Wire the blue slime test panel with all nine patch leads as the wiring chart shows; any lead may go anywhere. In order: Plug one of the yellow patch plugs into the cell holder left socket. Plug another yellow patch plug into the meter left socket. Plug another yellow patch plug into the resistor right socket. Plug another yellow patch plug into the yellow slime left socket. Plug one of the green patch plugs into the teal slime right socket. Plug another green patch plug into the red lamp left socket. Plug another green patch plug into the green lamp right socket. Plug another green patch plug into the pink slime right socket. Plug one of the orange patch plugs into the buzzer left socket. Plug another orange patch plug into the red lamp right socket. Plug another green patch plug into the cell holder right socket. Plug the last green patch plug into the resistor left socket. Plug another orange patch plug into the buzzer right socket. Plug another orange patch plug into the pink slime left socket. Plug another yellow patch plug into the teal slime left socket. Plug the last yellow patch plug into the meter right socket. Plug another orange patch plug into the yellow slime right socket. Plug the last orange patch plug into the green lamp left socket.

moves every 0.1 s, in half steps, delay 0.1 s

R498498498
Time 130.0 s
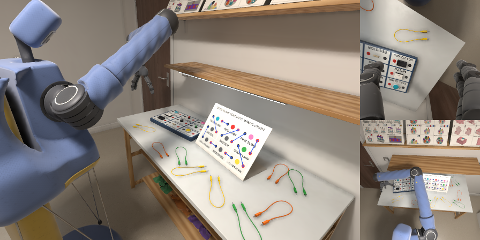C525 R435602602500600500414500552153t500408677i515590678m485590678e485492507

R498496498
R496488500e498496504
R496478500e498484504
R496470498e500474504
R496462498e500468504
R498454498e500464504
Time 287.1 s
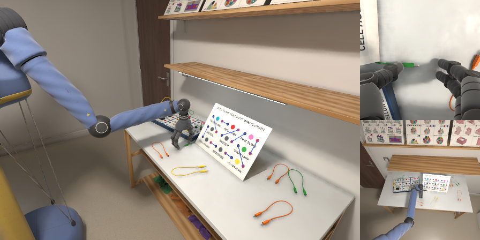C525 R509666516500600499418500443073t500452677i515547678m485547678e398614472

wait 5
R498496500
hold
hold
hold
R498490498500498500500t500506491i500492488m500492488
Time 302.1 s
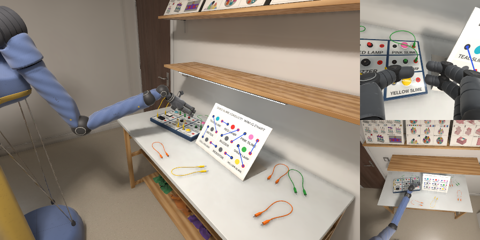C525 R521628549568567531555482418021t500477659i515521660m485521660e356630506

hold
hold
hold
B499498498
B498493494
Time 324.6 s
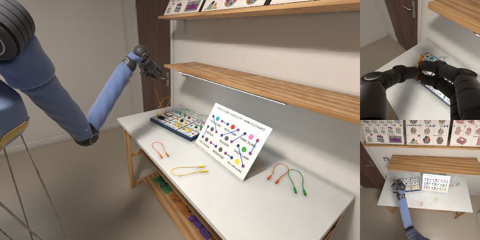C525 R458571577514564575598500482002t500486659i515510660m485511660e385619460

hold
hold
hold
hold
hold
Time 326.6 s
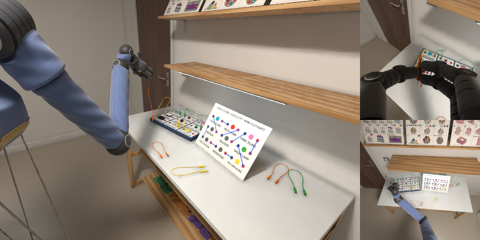C525 R445573576531567568591500459002t500486659i515510660m485511660e441616440

R460494483498516502500e597444502
R458494483500516502500
R454496483500518502500
R449496478500522502500
R449500474502524502500
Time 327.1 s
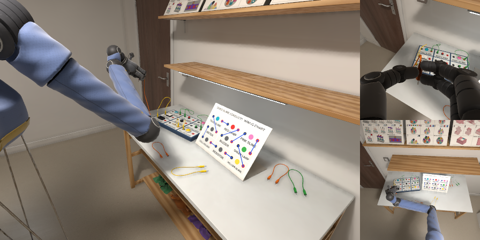C525 R435573572543567561582499443002t500486659i515510660m485511660e472593443

R450512472502524500500
R458532469500520500500
R472550469500516502500
R487570473502510502500
R503586488502508500500
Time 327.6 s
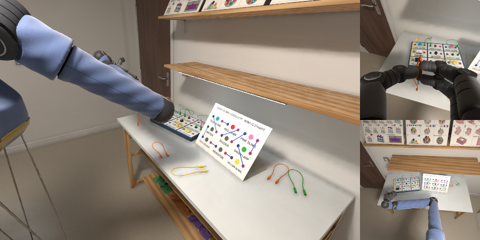C525 R427583564555564553570500428002t500486659i515510660m485511660e483579446

R523598503
R541598523498500500500
R559590537496496498500
R574578550495494495500
R587568556497492492500
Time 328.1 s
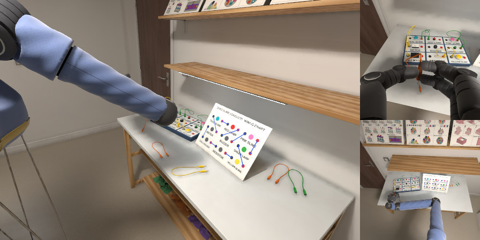C525 R435606568557564551568498427002t500486659i515510660m485511660e484581440

R596560561495490489500
R602552562492488487500
R605548566492486487500
R609546566494486485500e479526492
R609548566494488485500e489506507
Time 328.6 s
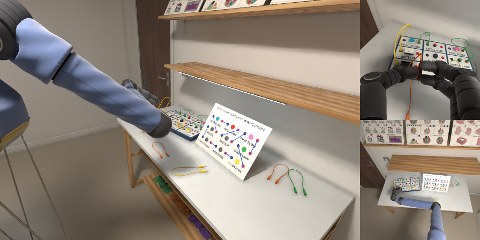C525 R462623585558563552574487434002t500486659i515510660m485511660e477593434

R607544566494488487500e490498519
R598550565492488487500e485498528
R590552560495488489500e486496534
R577554553497490492500e484496536
R564552543497494494500
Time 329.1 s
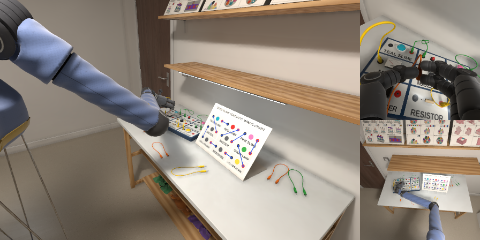C525 R489638603561559553577473442002t500486659i515510660m485511660e474592440

R544546531498496496500
R527536521
R516524512
R509512507
hold
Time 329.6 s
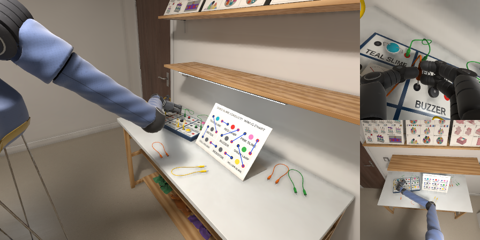C525 R501652611561559553578469445002t500486659i515510660m485511660e470592447

hold
hold
R498496498
hold
hold
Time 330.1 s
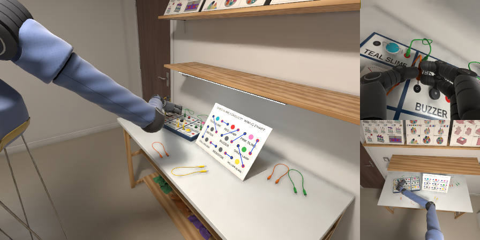C525 R501652612561559554578470445002t500486659i515510660m485511660e470592447

R498494500
hold
hold
R498496498
hold
